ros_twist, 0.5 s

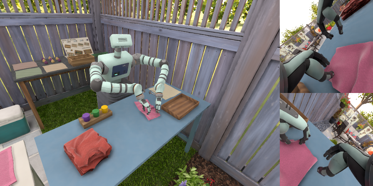R 628 -88 72, 5 7 -100, 100 -2 5, 34, tips 12 16 104, 18 63 105, 3 62 105. L 638 26 32, 11 -18 -98, -76 62 -20, 23, tips 14 -24 104, 18 -58 105, 3 -61 105. Base. Camera 1219 -703 775, -63 57 -53, 65 76 4

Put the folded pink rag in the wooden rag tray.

right_twist: {linear: {x: 0.000, y: 0.000, z: 0.000}, angular: {x: 0.00, y: 0.00, z: 0.00}}
right_gripper: {position: 0.034}
right_thumb: {thumb_x: 0.000, thumb_y: 0.000, thumb_z: 0.000}
right_index: {index_x: 0.000, index_y: 0.000, index_z: 0.000}
right_middle: {middle_x: 0.000, middle_y: 0.000, middle_z: 0.000}
left_twist: {linear: {x: -0.001, y: -0.001, z: -0.025}, angular: {x: 0.00, y: 0.00, z: 0.00}}
left_gripper: {position: 0.034}
left_thumb: {thumb_x: 0.000, thumb_y: 0.004, thumb_z: 0.000}
left_index: {index_x: 0.000, index_y: 0.000, index_z: 0.000}
left_middle: {middle_x: 0.000, middle_y: 0.003, middle_z: 0.000}
cmd_vel: {linear: {x: 0.000, y: 0.000}, angular: {z: 0.000}}
